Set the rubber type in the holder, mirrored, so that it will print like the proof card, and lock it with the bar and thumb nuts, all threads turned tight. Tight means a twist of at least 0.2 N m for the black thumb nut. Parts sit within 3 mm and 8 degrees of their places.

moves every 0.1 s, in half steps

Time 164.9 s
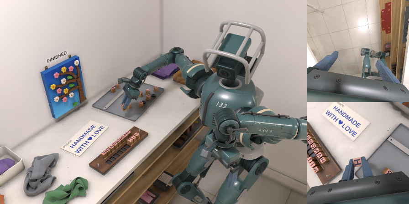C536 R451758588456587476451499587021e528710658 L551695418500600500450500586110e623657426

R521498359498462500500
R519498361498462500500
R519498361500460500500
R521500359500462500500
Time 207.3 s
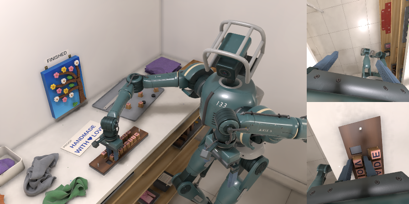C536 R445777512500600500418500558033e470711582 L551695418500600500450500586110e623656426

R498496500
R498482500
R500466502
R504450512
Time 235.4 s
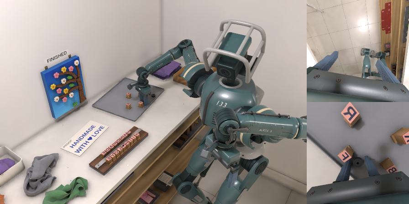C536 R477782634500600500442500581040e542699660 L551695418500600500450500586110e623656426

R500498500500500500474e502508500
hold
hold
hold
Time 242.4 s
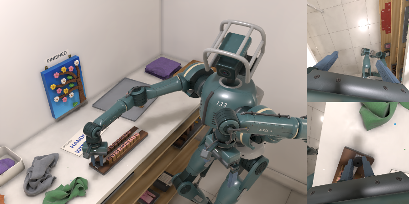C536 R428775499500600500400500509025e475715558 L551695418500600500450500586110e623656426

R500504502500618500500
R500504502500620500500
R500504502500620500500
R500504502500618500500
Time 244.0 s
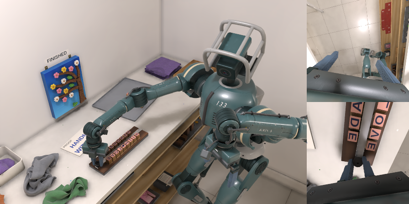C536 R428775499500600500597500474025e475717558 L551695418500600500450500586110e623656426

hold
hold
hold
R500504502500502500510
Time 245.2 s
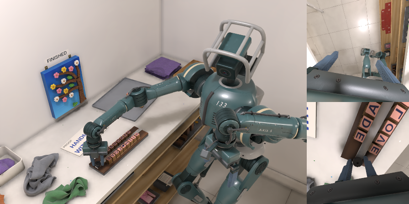C536 R428775499500600500599500515032e475716558 L551695418500600500450500586110e623656426

R498500500500388500500
R500500500500388500500
R500500500500388500500
R500500500500388500500
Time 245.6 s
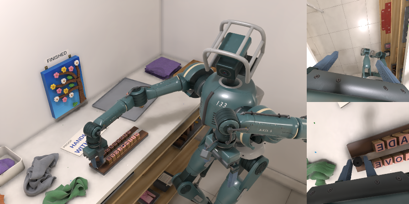C536 R428775499500600500557500582032e475716558 L551695418500600500450500586110e623656426

R500500500500386500500
R500500500500386500500
R500500500500388500500
R500500500500388500500
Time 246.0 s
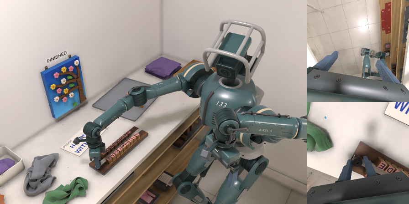C536 R428775499500600500478500598032e475715558 L551695418500600500450500586110e623656426

R500500498500386500500
R500500500500386500500
R500500500500388500500
R500500500500388500500
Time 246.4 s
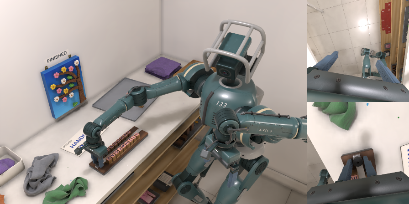C536 R428775499500600500413500550032e475715558 L551695418500600500450500586110e623656426

R500500500500386500500
R500500500500386500500
R500500500500386500500
R500500500500388500500
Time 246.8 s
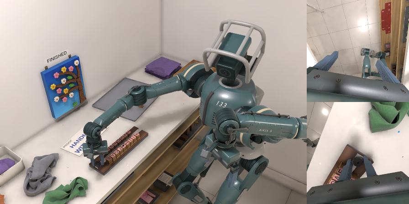C536 R428775499500600500402500480032e475714558 L551695418500600500450500586110e623656426

R500500500500388500500
R500500500500388500500
R500500500500388500500
R498500500500394500500
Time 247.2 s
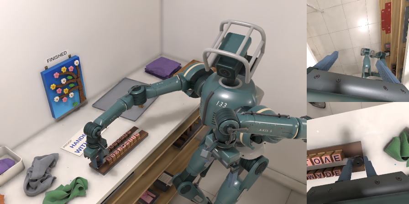C536 R428775499500600500456500410032e474714559 L551695418500600500450500586110e623656426

R498500502500406500500
R500500500500434500481
R502500500500468500500
hold
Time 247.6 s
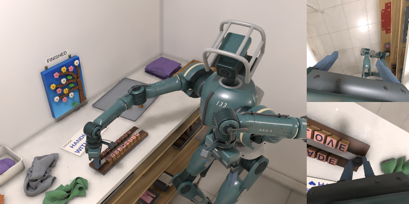C536 R428775499500600499504499400025e474714559 L551695418500600500450500586110e623656426

hold
R500500500500518500500
R500500500500548500500
R500500500500578500500
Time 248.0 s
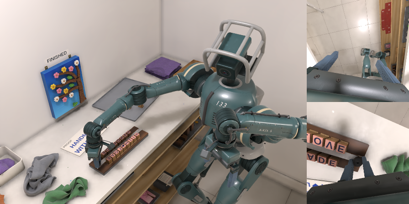C536 R428775499500600500495500400024e474714559 L551695418500600500450500586110e623656426

R500500500500600498500
R500500500500610498500
R500500500500612500500
R500500500500612500500
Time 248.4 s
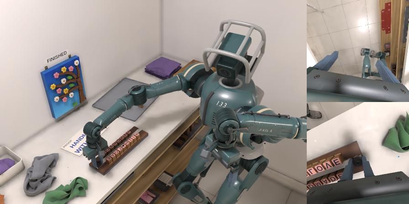C536 R428775499500600500423500436024e475714558 L551695418500600500450500586110e623656426

R500500500500612500500
R500500500500612500500
R500502500500612500500
R500502500500614500500
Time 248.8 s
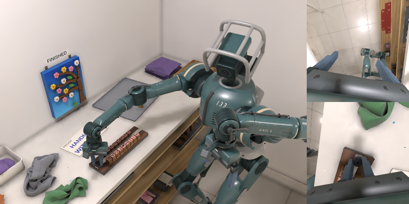C536 R428775499500600500401500512024e475714558 L551695418500600500450500586110e623656426

R500502500500614500500
R500502500500612500500
R500502500500612500500
R500502500500614500500
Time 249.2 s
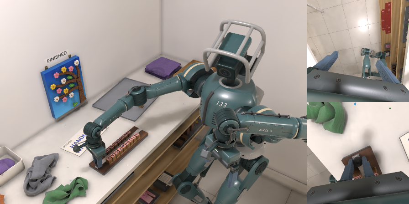C536 R428775499500600500442500581024e475715558 L551695418500600500450500586110e623656426

R500502500498614500500
R500502500498612500500
R500502500500612500500
R500502500500614500500
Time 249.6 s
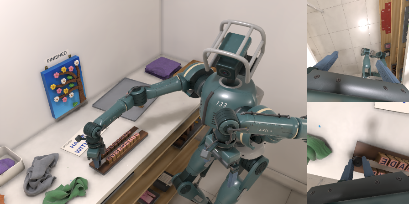C536 R428775499500600500510500600024e475715558 L551695418500600500450500586110e623656426

R500502500500614500500
R500502502500612500500
R500502502498612500500
R500502502500612500500
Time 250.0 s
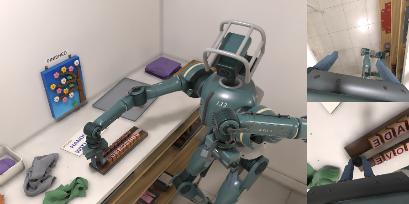C536 R428775499500600500580500560024e475716558 L551695418500600500450500586110e623656426

R500502500500614500500
R500502502500608500500
R500502502500592500500
R500502502500566500500
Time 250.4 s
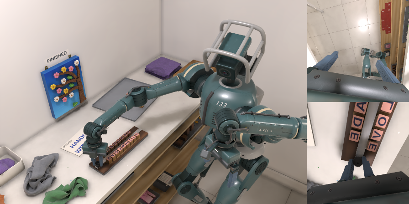C536 R428775499500600500598500479024e475716558 L551695418500600500450500586110e623656426

R500502502500532500500
hold
hold
R500502502500500500510
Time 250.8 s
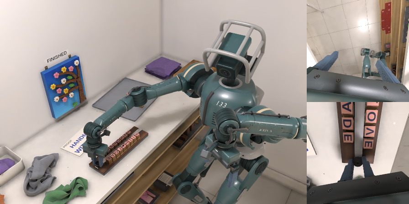C536 R428775499500600500594500465024e475716559 L551695418500600500450500586110e623656426

R500502502500500500508
R500500500
hold
R500498498500494500500
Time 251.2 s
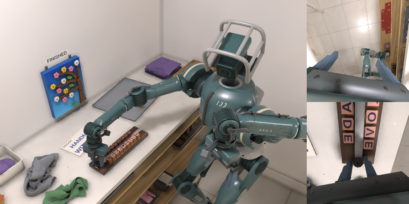C536 R428776499500600500594500465032e475716559 L551695418500600500450500586110e623656426

R500500500500464500500
R500500500500430500500
R500500500500404500500
R500500500500388500500
